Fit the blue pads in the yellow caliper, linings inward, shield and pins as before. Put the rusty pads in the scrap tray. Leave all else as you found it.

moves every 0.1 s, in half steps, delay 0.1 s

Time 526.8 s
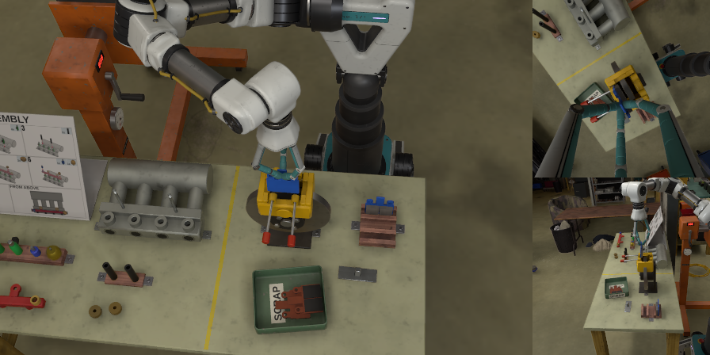C558 R484805438499600501592500538001t500494698i508504699m495502699e418742495

R506518495511500506500
R505514498507500506500
R506508499
R509504496503500501500
R510502493502500499500
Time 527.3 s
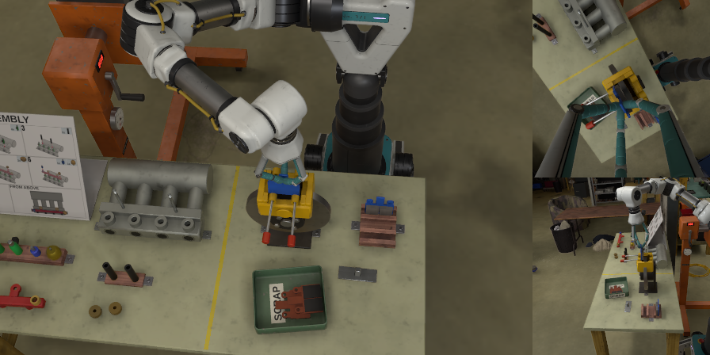C558 R484809437497599510592499539001t500494698i508504699m495502699e421743490

R506500493500500496500
R502502495499500494500
R495504498500500491500
R491508500500500489500
R492510501
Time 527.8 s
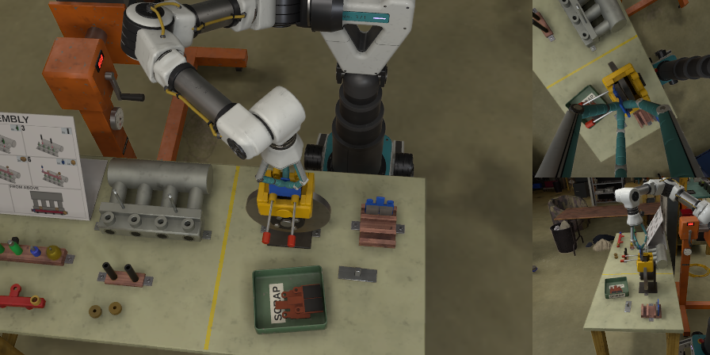C558 R485810436500599511592496539001t500494698i508504699m495502699e421744489

R495512502499500494500
R498516505498500496500
R499522507497500497500
R501528508496500500500
R502532510494500501500
